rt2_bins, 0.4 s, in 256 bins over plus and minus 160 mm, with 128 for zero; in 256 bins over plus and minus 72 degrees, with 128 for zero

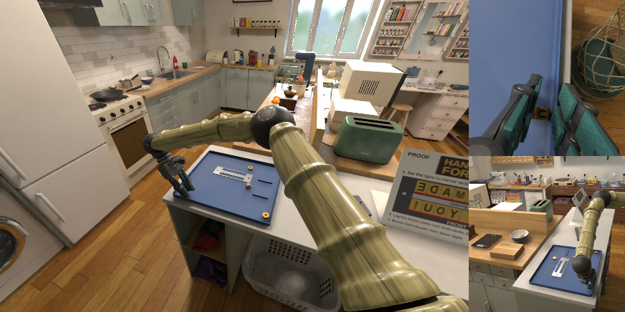R 685 202 932, -28 -47 -83, -86 51 0, 24. Base. Camera 138 0 1507, 81 0 -59, -1 -100 0

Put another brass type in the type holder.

0 128 128 128 128 128 128 235 128 128 128
